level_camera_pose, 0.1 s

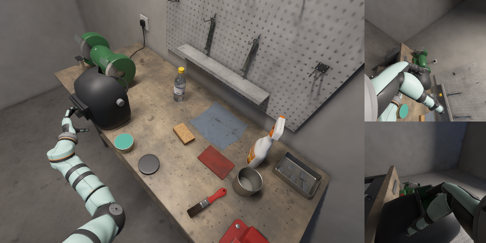R -393 644 478, 22 57 79, -51 -63 59, 81, tips 13 -10 103, 18 89 104, 4 90 105. L -470 344 300, 84 -15 53, 42 -43 -80, 81, tips 13 10 103, 18 -89 104, 3 -89 105. Camera 765, 6 79 61, 100 -8 0
R402661370522557579449437559081t500500500i500500500m500500500 L383586325584485553542457420081t500500500i500500500m500500500

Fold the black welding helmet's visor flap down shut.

R402661370522557579450437559081m499500500
